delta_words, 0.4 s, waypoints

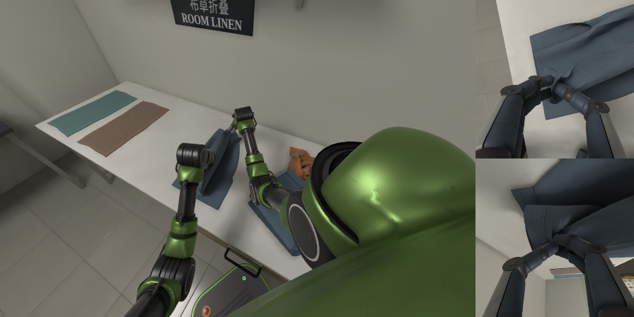R -42 645 748, -46 86 25, -48 0 -88, 0, tips 0 -3 140, 12 6 144, -12 9 144. L -166 604 426, -34 92 17, 69 12 72, 0, tips 0 7 141, 12 -9 144, -12 -9 144. Base. Head -35 50. Camera 1549, 0 77 64, 100 0 0

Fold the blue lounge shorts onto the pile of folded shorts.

R left 5 down 11 away 5 tipaway 8 tipleft 16t500517490i500484492m500481491 L right 24 down 28 near 16 tipaway 3 cw 4 tipleft 10 open 1t500480489i500519491m500518492 B500500500
